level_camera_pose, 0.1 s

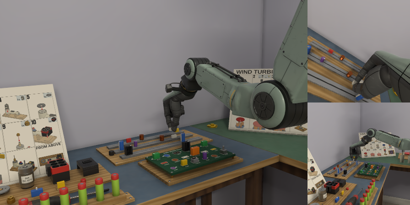R 60 269 997, -5 100 8, -40 -9 91, 0, tips 19 46 149, 22 69 150, 8 53 78, -13 50 70. Base. Camera 1104, -1 18 98, 100 4 0
R515567499495600508460491591000t500500500i500500500m500500500r500500500 B500500500

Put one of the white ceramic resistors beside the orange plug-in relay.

R523568489496600507460491591000t501513496i502487495m500501498r500500498
